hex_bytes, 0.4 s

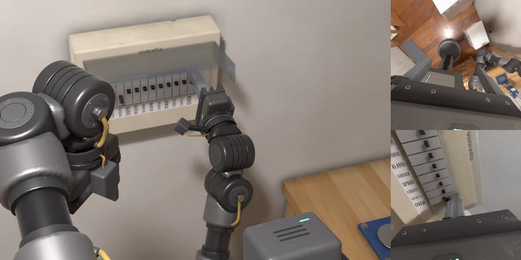R 27 824 1162, -35 -24 91, 9 -97 -22, 0. L -127 671 606, 0 100 0, 45 0 89, 110. Camera 2225, 2 64 77, 100 -3 0

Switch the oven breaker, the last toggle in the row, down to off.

7F874C7F98867DF7F5FFF800801800800800801000
